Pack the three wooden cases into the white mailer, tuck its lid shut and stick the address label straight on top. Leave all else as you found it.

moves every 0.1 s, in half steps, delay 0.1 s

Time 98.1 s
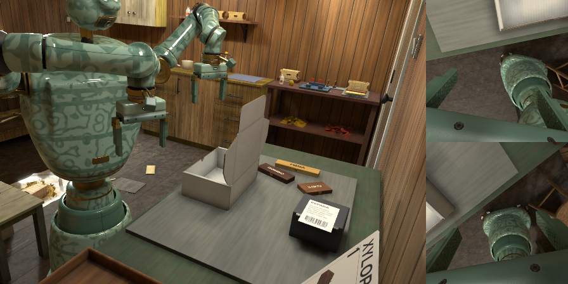C522 R461585435500600500421500439110e391527413 L501571521500600499421499438110e489501591

hold
R498500500
R496502502504502500500
R490504503510506499500e487502490
R485508506516510498500e476498487 L498498500e500498500
R477512509522514497500e468498482 Le498500500
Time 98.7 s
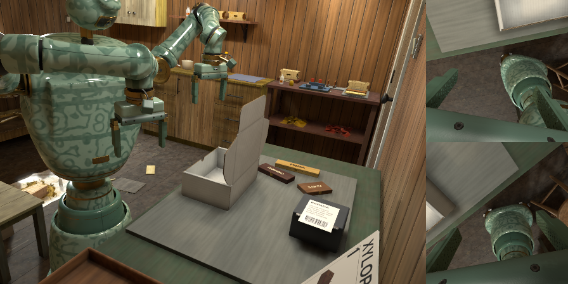C522 R459586436501600507419504442110e389527412 L501571520500600499421499438110e489501591

R473512511530518496500e457502477 Le498502500
R470510516535524494500e447502474 Le500502500
R466506522544532495500e438504473 Le500500500
R467502526550540494500e432506472 Le500500500
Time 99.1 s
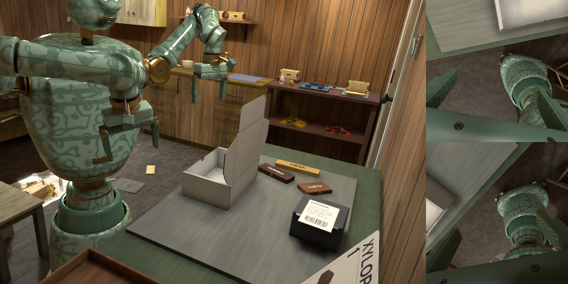C522 R453589439507595530411520460110e378527407 L501571520500600499421499438110e489501591

R471494526556550495500e422510473 Le500500502
R477484523562558496500e416514476 Le500500502
R482474516566566498500e411516479 Le500500502
R487468506568572500500e405518483 Le500500502
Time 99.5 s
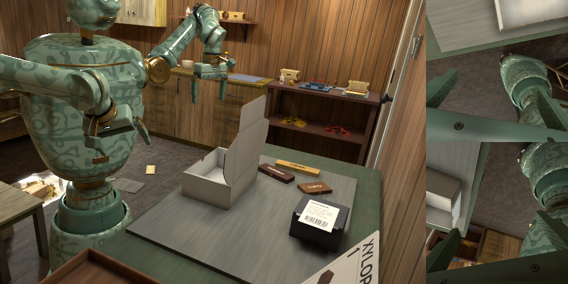C522 R448586444529574560405530510110e361530402 L501571520500600499421499438110e489501591

R491464489573578503500e402522490 Le500500502
R494464470575584507500e401526496 Le500500502
R492470455578586511500e403530500
R489480441576586515500e406532505
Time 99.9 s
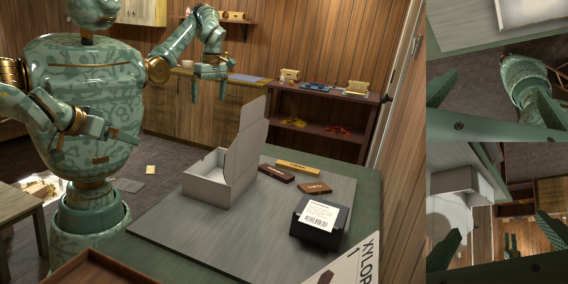C522 R447579439565542563430503571110e341535401 L501571520500600499421499438110e490501591

R481496430577586519500e409530513 Le498500500
R473512425573582521500e415530516
R465524426571576522500e422530520
R458534437565568522500
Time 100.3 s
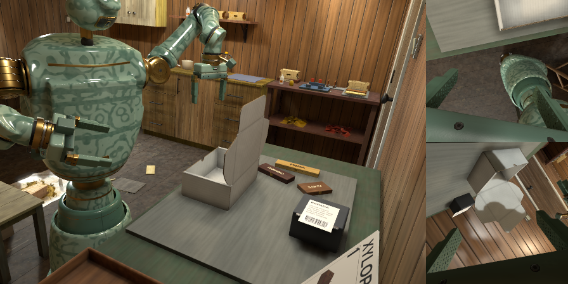C522 R441581423590527534483451586110e323541405 L501571520500600499421499438110e489501591

R454542449559560523500
R453546463553550522500
R457544475547542519500
R462538484538534516500
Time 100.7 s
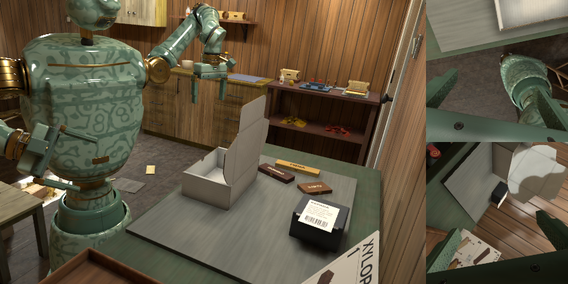C522 R432590415594533510521422559110e312547410 L501571520500600499421499438110e489501591

R471530491528524513500
R481520496517514510500
R492508499509506505500
R498502500
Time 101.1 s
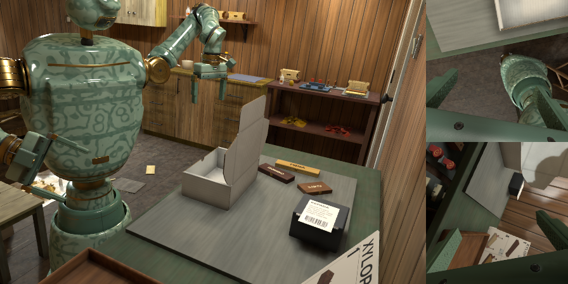C522 R427594414592539504534416543110e308548412 L501571520500600499421499438110e489501591

hold
hold
hold
R500498498500502500500
R501500490502504502500
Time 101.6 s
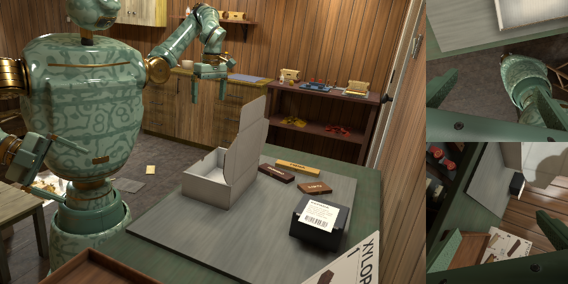C522 R427594413592539503534416543110e308548412 L501571520500600499421499438110e489501591

R503502477506510503500e502508500
R505504461509518507500e503508496
R503510445513526510500e507510495
R502510433520532512500e511506493
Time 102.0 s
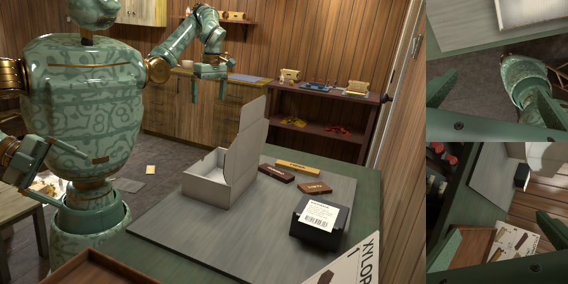C522 R428596406590543495542415533110e310549411 L501571520500600499421499438110e489501591

R499512424526538515500e511512493
R495516422530542516500e515514490
R489518425536544518500e517518490
R484520431545546519500e517522490
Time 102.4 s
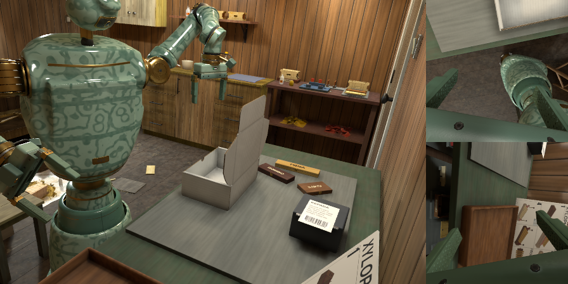C522 R427599390581556481557418499110e313552409 L501571520500600499421499438110e489502591

R479520444551544518500e515526492
R475520463555540518500e511532495
R473516479560536517500e513532494
R475510493564532514500e513530494
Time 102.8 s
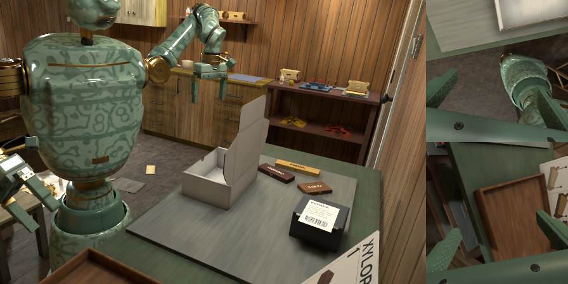C522 R422604381567573485559436452110e315558407 L501571520500600499421499438110e489501591

R477502507564526510500e512530497
R476494517561520507500e506534501
R475484523559514503500e502532504
R477478525556508499500e502530504
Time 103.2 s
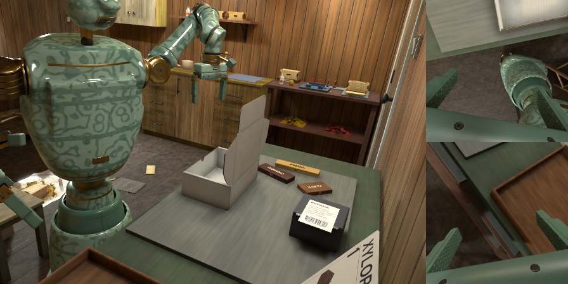C522 R417603384562578510552468421110e316564407 L501571520500600499421499438110e489501591

R479474523550504498500e502528504
R480472521542500495500e500524504
R482472516534500494500e498520504
R483476512528498495500e500516504
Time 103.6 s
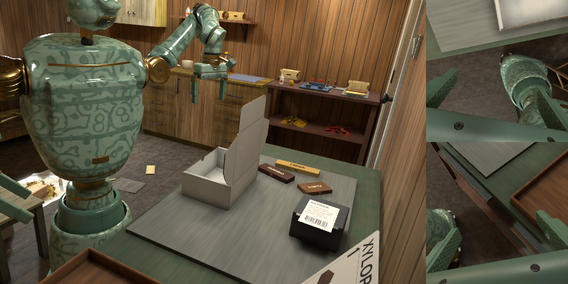C522 R413597388565569532550493414110e316569408 L501571520500600499421499438110e489501591

R489482509520498496500e502512502
R495490505e500506502
hold
R498498500500500500500
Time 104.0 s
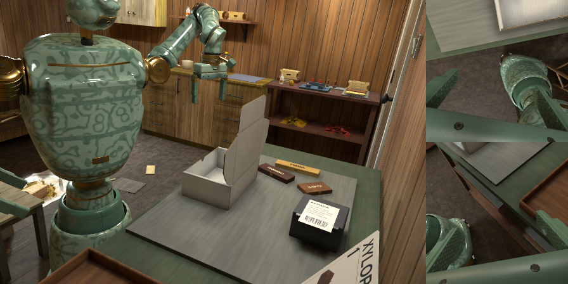C522 R411595389566564538551500414110e316571409 L501571520500600499421499438110e489501591

hold
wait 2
R500492502 L500500502
R500484502e504498503 Le506490497
R498474502e507494505 L500502500e512480497
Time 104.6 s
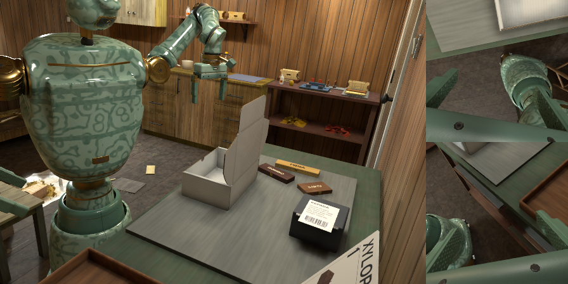C522 R411594389566564539551500414110e316571409 L501571520500600499421499438110e490500591

R498468502e507484507 Le515476494
R500466502e507478505 Le518476496
R500462500e507472507 L498500500e518474496
R500460500e507470507 Le517472494
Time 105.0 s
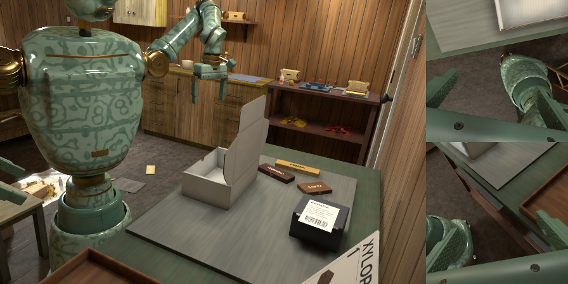C522 R411586389566564539551500414110e318566410 L501571520500600499421499438110e493495590

R500462500e507470507 L498498502e517472494
R500468500e507474505 Le515476494
R500474500e505478505 L500498500e512482497
R500482500e504486503 L500498500e508488497
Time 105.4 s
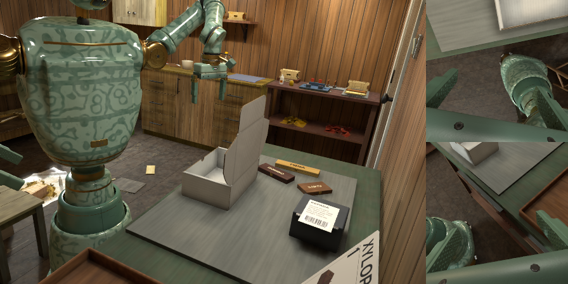C522 R411579389566564539550500414110e319561411 L501571521500600499422499438110e496490588

R500488500e504494502 Le504492500
hold
hold
hold
R500498500 B501502501
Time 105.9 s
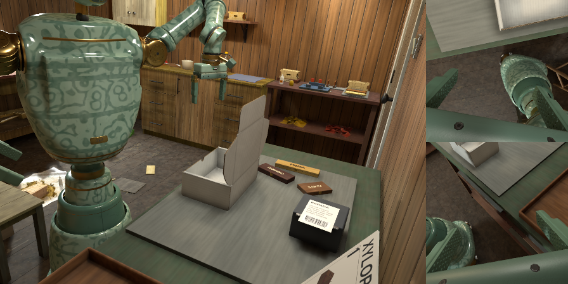C522 R411578389566564539550500414110e320560412 L501571520500600499422499438110e497489588

B505507504
B510515510
B515524515
B520531520
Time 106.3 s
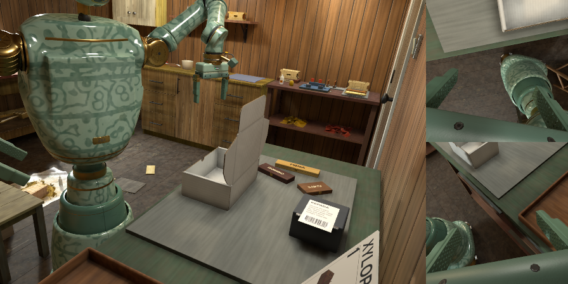C522 R418578389566564540552500415110e330560411 L506571523500600499423500437110e502489591

B524536523
B526540526
B527542526
B526542526
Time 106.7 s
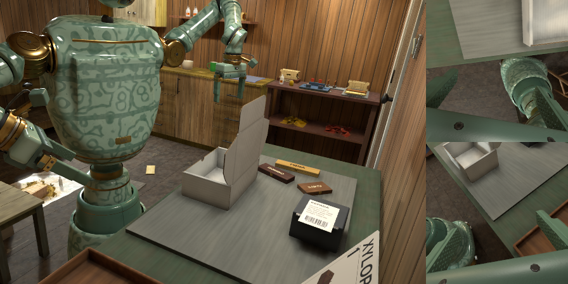C522 R447578394563564544558500418110e358560409 L525571533500600499427499431110e517489602

B525539524
B522534522
B518528518
B513521513
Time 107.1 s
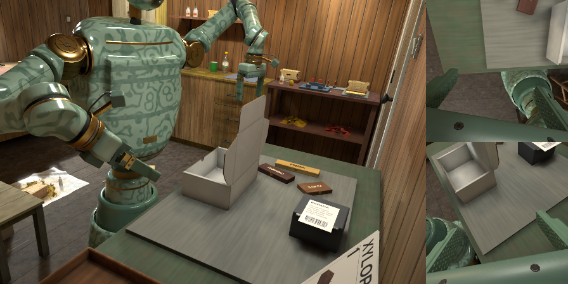C522 R475578401559565548563500423110e383560409 L543571545500600499432499427110e529489612

B508513508
hold
hold
hold
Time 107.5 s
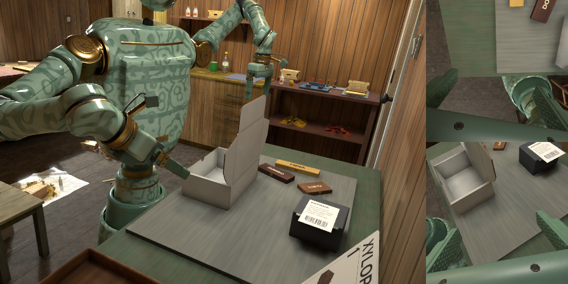C522 R483578403558565549565500424110e388560410 L548571549500600499434499425110e532489614

hold
hold
hold
hold
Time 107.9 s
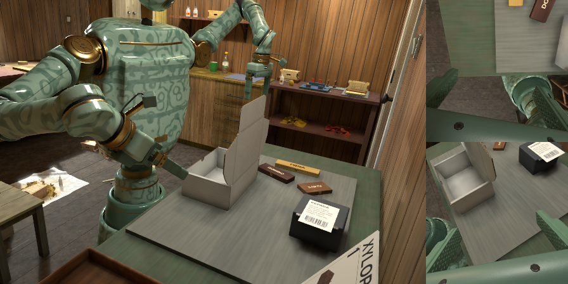C522 R482578403558564549565500424110e388560410 L548571549500600499434499425110e532489614

hold
L502500502
L513500505496494498500
L527500509492488499500e499524526
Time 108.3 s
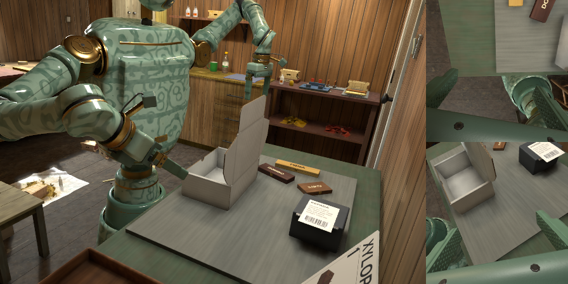C522 R482578403558564549565500424110e388560410 L548571549500600499434499425110e532490615

L542500513488482497500e501542540
L555506518484476498500e504558548
L565516520480472498500e504574552
L569528522480470502500e510590549
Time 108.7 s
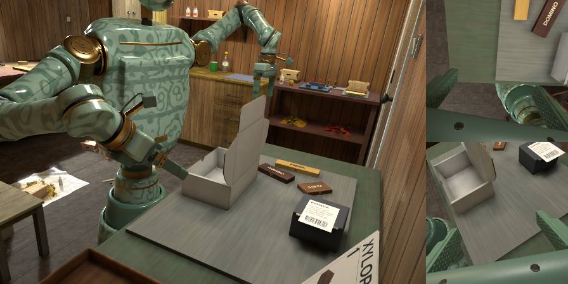C522 R482578403558564549565500424110e388560410 L558572551502599489446491417110e532501625

L569544518480470504500e517606540
L567562506483472506500e525616527
L559578489485476508500e537624504
L551588470489484509500e546622482
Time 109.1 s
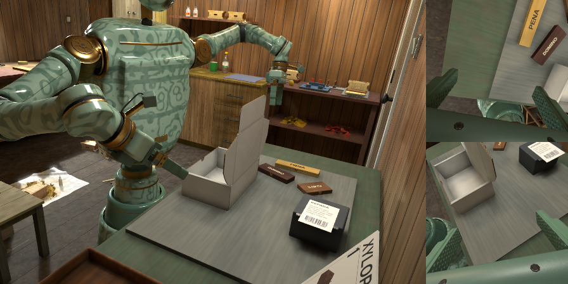C522 R482578403558564549565500424110e388560410 L572583554501597475464477409110e537525630

L542592447495490509500e553618459
L533590427501498506500e559602434
L526580412506504501500e559582418
L522566403511508495500e559556404
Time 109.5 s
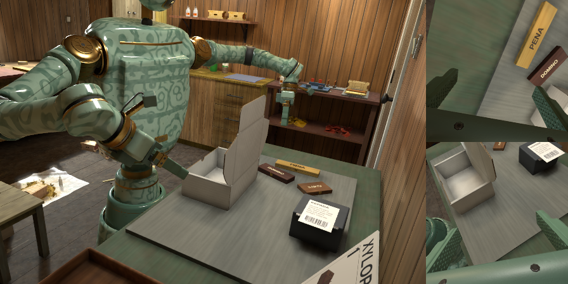C522 R482578403558564549565500424110e388560410 L580602542495596473471473408110e549546618

L518552403515512490500e554538397
L519534409516514486500e548518395
L521520421518514482500e539504403
L522508433516512480500e530492414
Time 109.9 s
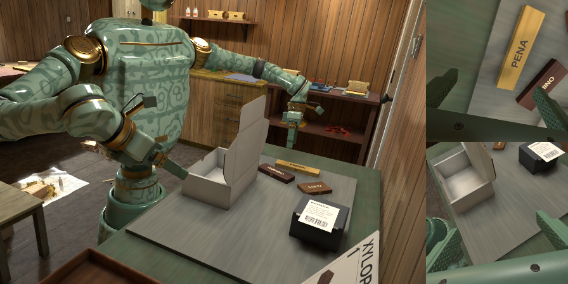C522 R482578403558564549565500424110e388560410 L584612522500599484461485409110e559551596

L520500447514510482500e520488431
L516494462510508485500e514488448
L509494477507506489500e508490469
L505496489503502494500
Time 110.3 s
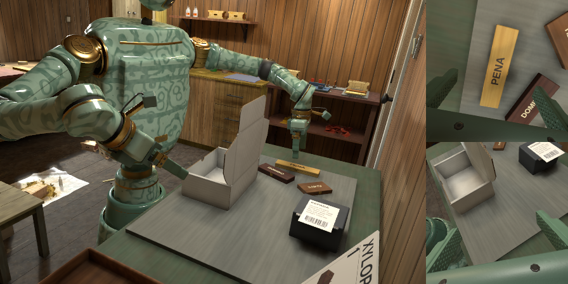C522 R482578403558564549565500424110e388560410 L588612512511599493454499411110e562549585

hold
hold
hold
hold
L498524502500500500460
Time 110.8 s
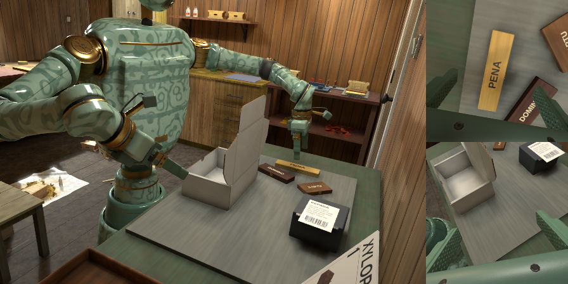C522 R482578403558564549565500424110e388560410 L588612511512599494454500411110e562549584

L498546504498498502460
L498556504498498502461
L498550502
L498544502
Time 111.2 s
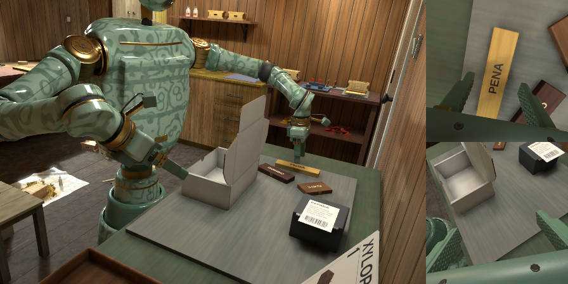C522 R482578403558564549565500424110e388560410 L588621512511599493455499411062e561553584

L498538502500500500492
L498526502
L500514500
hold
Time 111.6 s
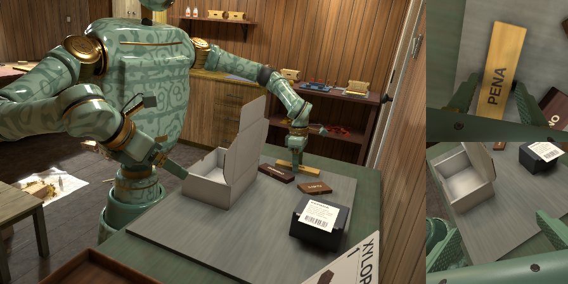C522 R482578403558564549565500424110e388560410 L588628512511599493455499411054e561556583

hold
L498498500500500500460
L500498502500500500460
L500498502500500500490
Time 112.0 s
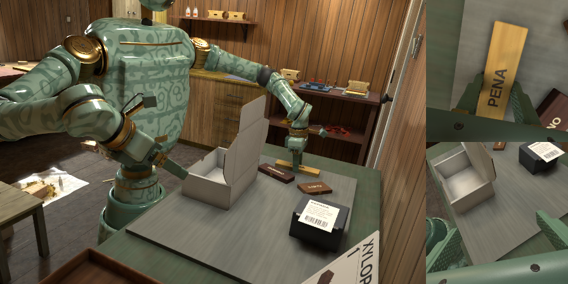C522 R482578403558564549565500424110e388560410 L588628512511599493455499411039e561556583

L500498500500500500490
L498500500500500500490
hold
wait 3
L493456509500510500500
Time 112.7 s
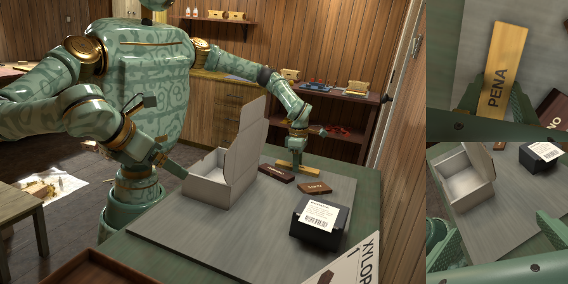C522 R482578403558564549565500424110e388560410 L588628512511599493455499411039e561556583

L484414518502520500500
L475392525502524500500
L467394528504524502500
L461398529504526503500
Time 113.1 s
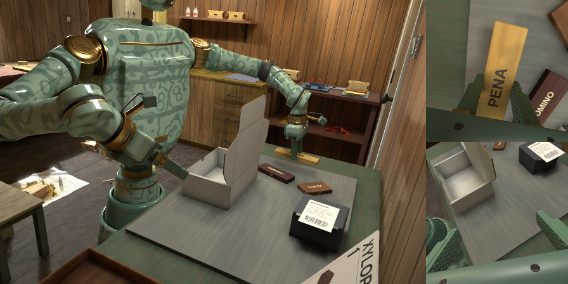C522 R482578403558564549565500424110e388560410 L584612516511599492443500418039e561548591

L455400528502526504500
L449402526502526502500
L445404525502526502500
L438408520502526502500
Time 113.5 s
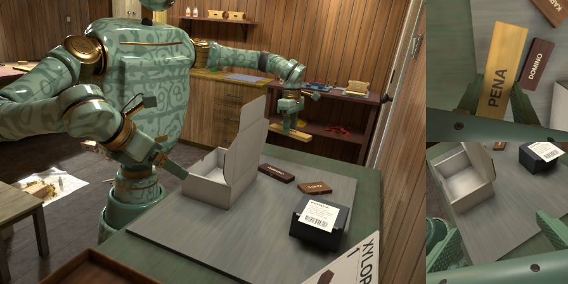C522 R482578403558564550565500424110e388560410 L575591521509599492429501430039e559540598

L431414514502526502500
L424420505502526502500
L417426496502526502500
L410434487502528502500
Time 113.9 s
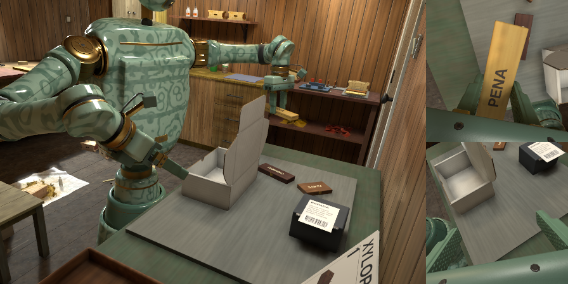C522 R482578403558564549565500424110e388560410 L560574524507599492417501444039e559532599

L405446477500528502500
L403458465500528502500
L402470457500528502500
L403484449500528502500
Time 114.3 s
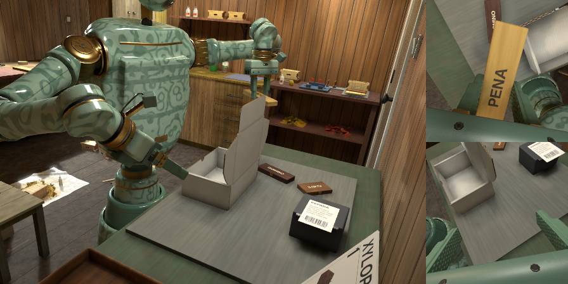C522 R482578403558564549565500424110e388560410 L538563517504600491407501464039e561525588

L404496443500528502500
L410512438498528502500
L419526433498528502500
L431544430498528502500
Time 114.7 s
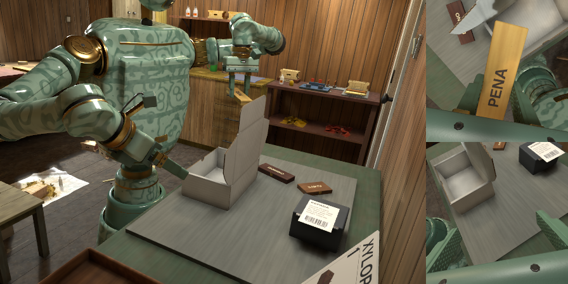C522 R482578403558564549565500424110e388560410 L522565506502600491402500481039e562522567

L443558428498528502500
L460572432496528502500
L472582437496530500500e488586433
L487590441496530500500e486600451
